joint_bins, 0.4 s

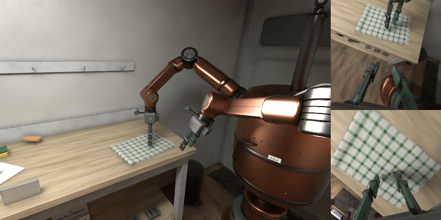R joints -33 129 1 98 -48 49 24, 438 -506 43, 2 5 -100, -48 -87 -6, 45. L joints 111 24 -85 119 83 -51 41, 381 -247 133, 5 -43 -90, -99 -13 0, 45. Torso joints 375. Camera 880 291 558, -53 -78 -33, -84 55 5

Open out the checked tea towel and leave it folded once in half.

161 97 125 138 99 159 38 84 128 128 128 128 128 128 128 84 128
